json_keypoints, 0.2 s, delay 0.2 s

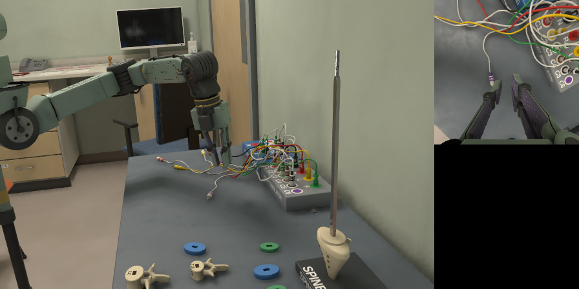R 754 -94 867, 16 3 -99, 86 -49 13, 19. Base. Camera 608 -1082 1221, 13 94 -30, 99 -16 -6
{"arm": {"points": [734.9, -97.5, 985.4, 737.4, -84.5, 864.6, 771.1, -103.4, 869.5]}, "base": [0.0, 0.0, 0.000]}

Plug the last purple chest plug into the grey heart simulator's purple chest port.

{"arm": {"points": [725.3, -69.5, 936.0, 704.9, -70.2, 816.2, 741.1, -84.6, 816.4]}}
